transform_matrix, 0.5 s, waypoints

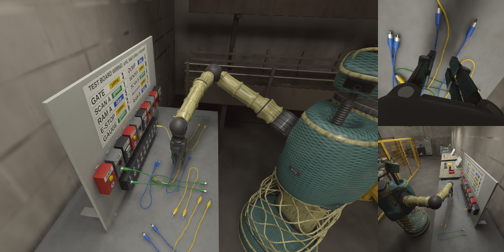R 683 -357 71, 0 -1 -100, -81 58 0, 33. Base. Camera 969 321 831, -37 -72 -58, -90 44 2
matrix: -0.582 -0.813 -0.003 0.683 -0.813 0.582 -0.012 -0.357 0.011 -0.005 -1.000 0.071; gripper: 0.033
base: 0.000 0.000 0.000

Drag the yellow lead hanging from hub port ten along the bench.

matrix: -0.584 -0.812 0.002 0.684 -0.812 0.584 -0.004 -0.350 0.002 -0.004 -1.000 0.057
